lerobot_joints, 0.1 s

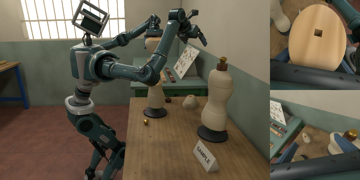R joints 86 74 -30 90 -95 97 2, 465 -477 513, 75 14 -65, 18 -98 0, 110. L joints 107 -14 -62 46 -60 95 -48, 395 -202 464, -35 -54 -76, -85 52 3, 105. Torso joints 350. Base. Camera -302 -1218 651, 44 82 -37, 88 -48 -2
{"right_j1.pos": 86.3, "right_j2.pos": 74.4, "right_j3.pos": -29.5, "right_j4.pos": 89.9, "right_j5.pos": -94.8, "right_j6.pos": 97.1, "right_j7.pos": 2.1, "right_grip.pos": 100, "left_j1.pos": 107.0, "left_j2.pos": -14.0, "left_j3.pos": -61.7, "left_j4.pos": 45.8, "left_j5.pos": -60.2, "left_j6.pos": 95.0, "left_j7.pos": -47.8, "left_grip.pos": 96, "t1.pos": 350.1, "forward.pos": 0.0, "left.pos": 0.0, "turn_left.pos": 0.0}

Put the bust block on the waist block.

{"right_j1.pos": 86.2, "right_j2.pos": 74.4, "right_j3.pos": -29.5, "right_j4.pos": 89.9, "right_j5.pos": -94.7, "right_j6.pos": 97.1, "right_j7.pos": 2.1, "right_grip.pos": 100, "left_j1.pos": 106.4, "left_j2.pos": -14.3, "left_j3.pos": -62.0, "left_j4.pos": 45.5, "left_j5.pos": -60.5, "left_j6.pos": 94.6, "left_j7.pos": -48.5, "left_grip.pos": 86, "t1.pos": 350.2, "forward.pos": -0.1, "left.pos": -0.1, "turn_left.pos": 0.0}
